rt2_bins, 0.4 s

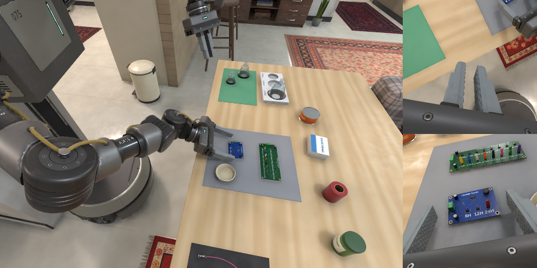R 714 -243 26, 90 -7 -42, -8 -100 0, 90. L 646 3 222, 28 -34 -90, -76 -65 1, 13. Camera 608 -630 536, 2 65 -76, 100 -2 1

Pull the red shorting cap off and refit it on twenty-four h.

0 104 130 161 128 128 128 47 128 128 128 128 128 128 225
